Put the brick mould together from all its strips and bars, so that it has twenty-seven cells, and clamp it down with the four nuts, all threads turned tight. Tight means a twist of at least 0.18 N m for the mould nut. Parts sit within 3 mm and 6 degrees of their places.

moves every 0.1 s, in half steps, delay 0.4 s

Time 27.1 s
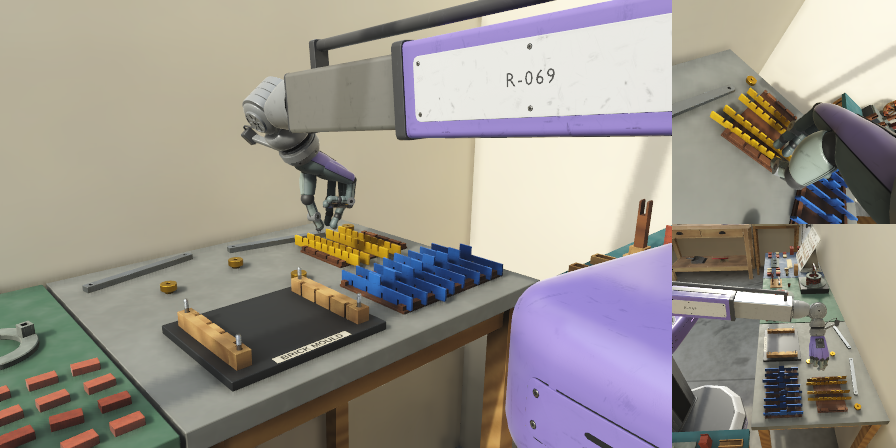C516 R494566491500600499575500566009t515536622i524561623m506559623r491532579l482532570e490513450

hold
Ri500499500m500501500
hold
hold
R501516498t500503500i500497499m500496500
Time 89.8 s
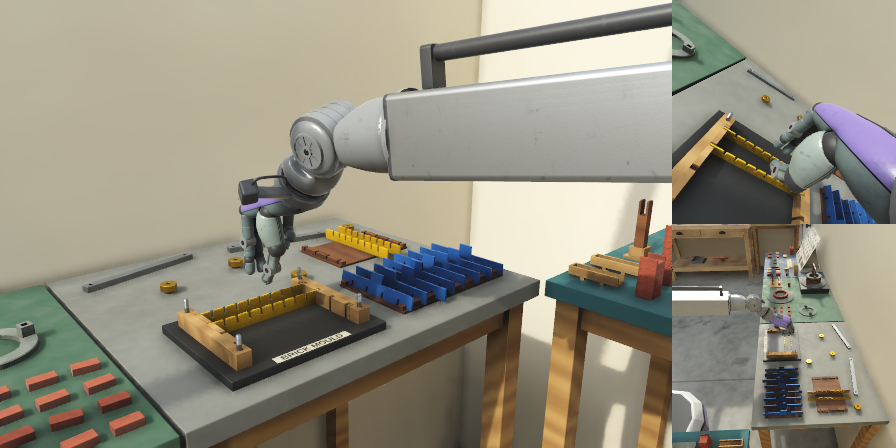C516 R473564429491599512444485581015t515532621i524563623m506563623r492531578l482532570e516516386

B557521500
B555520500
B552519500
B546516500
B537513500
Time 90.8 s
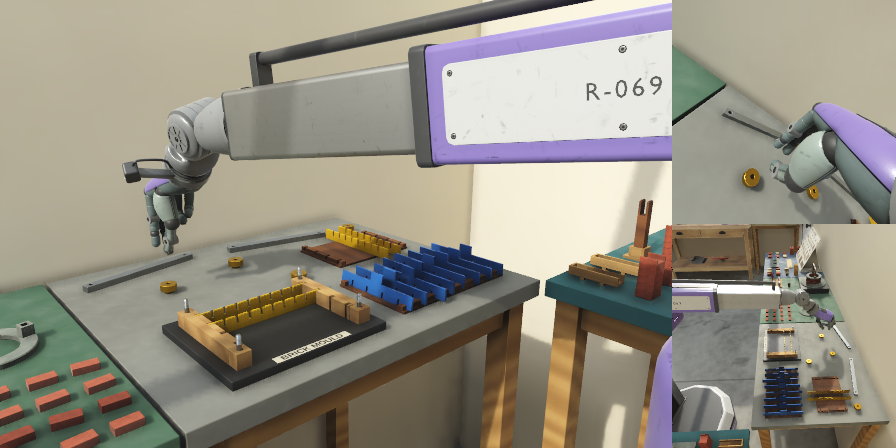C516 R432565463491599511444485581015t515532621i524563623m506563623r492531578l482532570e475516419

hold
hold
hold
hold
R514498505500506500500
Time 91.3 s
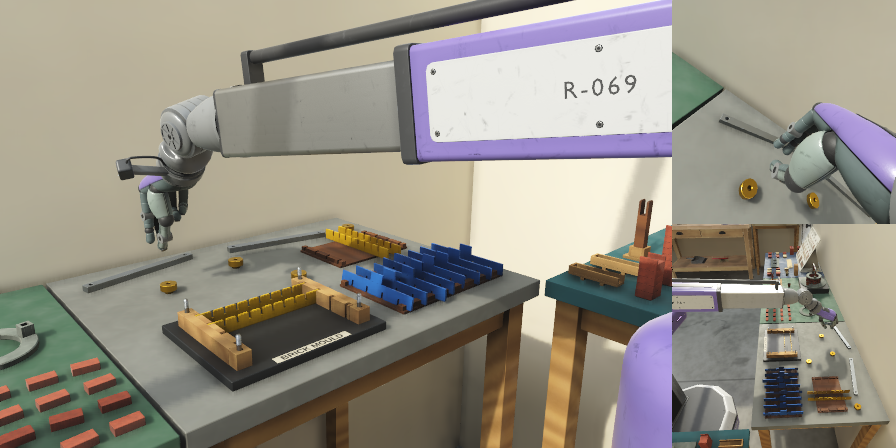C516 R430565465491599512444485581015t515532621i524563623m506563623r492531578l482532570e472516422

R528500513498514499500
R545500524498524499500
R559500532498532499500
R568502536497536498500
R571504539497538498500
R573504540497540498500
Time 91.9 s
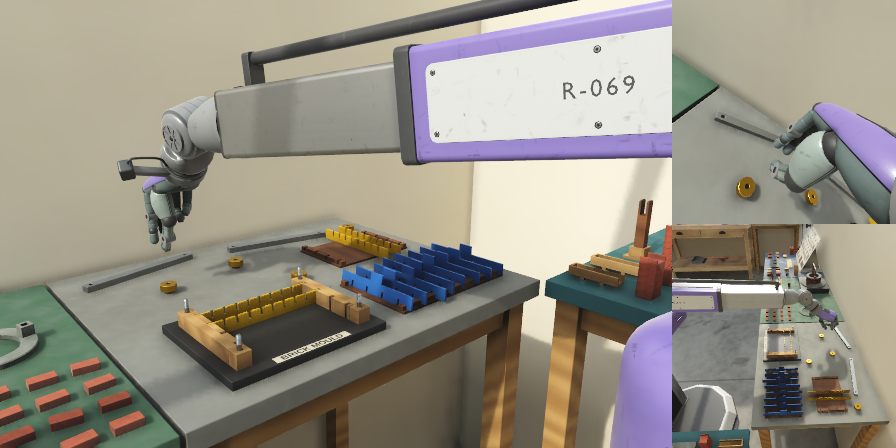C516 R432565466492599511447486584015t515532621i524563623m506563623r492531578l482532570e473516422

R573502540497540498500
R573502540496540499500
R574502538496540499500
R574502538497540498500
R571502539497540498500
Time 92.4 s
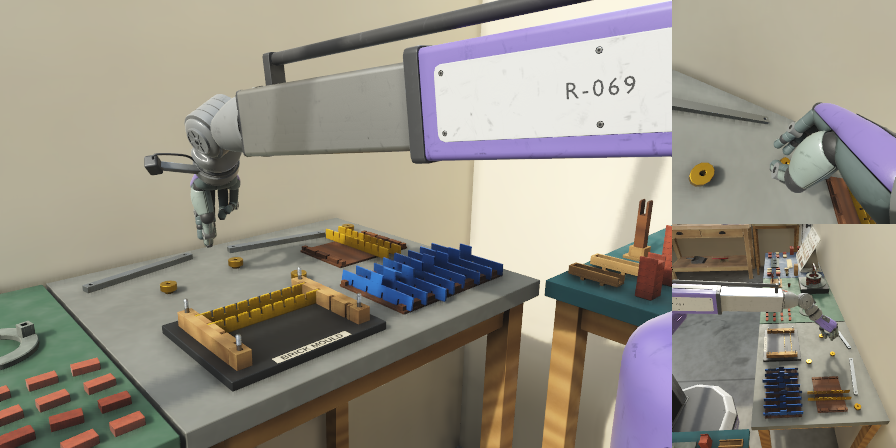C516 R447566474496599511472489595015t515532621i524563623m506563623r492531578l482532570e479517426

R573502540497540500500
R573502540497538500500
R573504540496538499500
R573504540496540499500
R573502540497540500500
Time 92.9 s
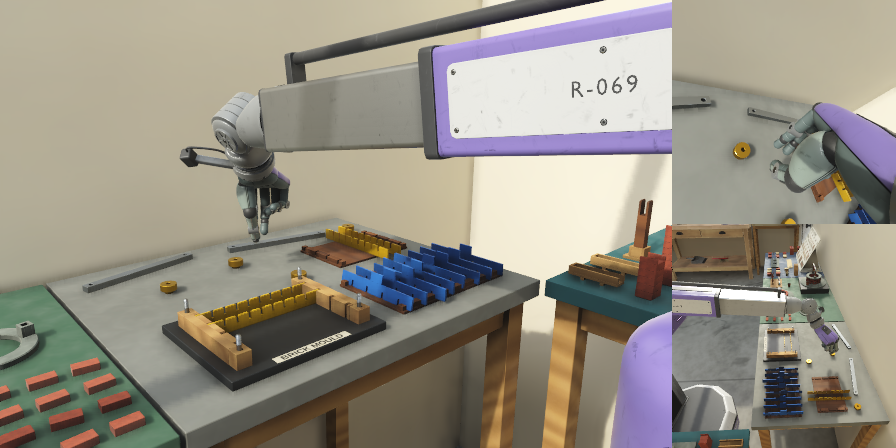C516 R467568485500600507512493599015t515532621i524563623m506563623r492531578l482532570e484517435

R574502538497540500500
R572502537497538500500
R571502539496538502500
R568502536496536502500
R562502531497534500500
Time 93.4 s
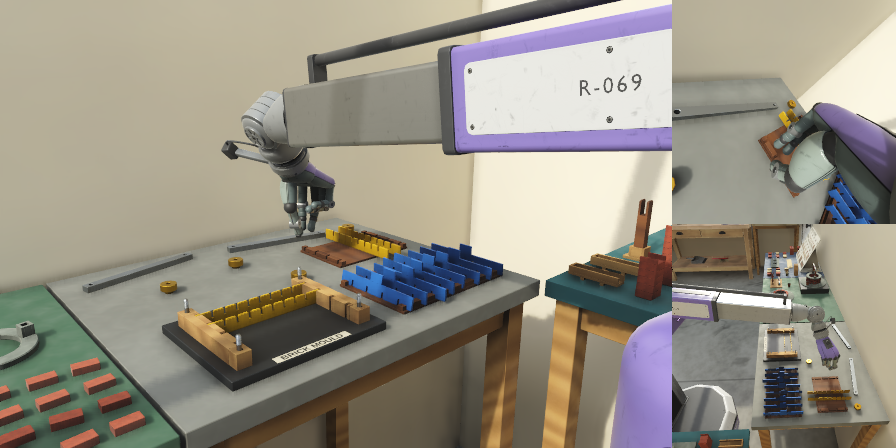C516 R486569496501600504545496589015t515532621i524563623m506563623r492531578l482532570e491517447

R548500523498526499500
R531500516500516500500
R517500508500508500500
hold
R503498500
